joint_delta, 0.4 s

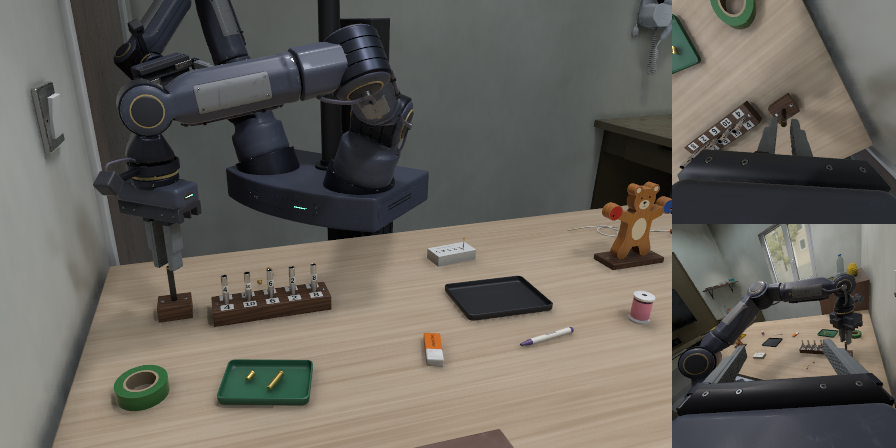R joints 7 3 -3 128 71 72 61, 353 -70 313, 18 98 -10, 96 -20 -22, 110. L joints 13 61 45 61 121 -82 41, 615 165 94, 0 0 -100, 18 -98 0, 18. Torso joints 517. Camera 1034 776 426, -75 -54 -37, -58 81 -2

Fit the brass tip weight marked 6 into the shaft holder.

L503499500505500503502500
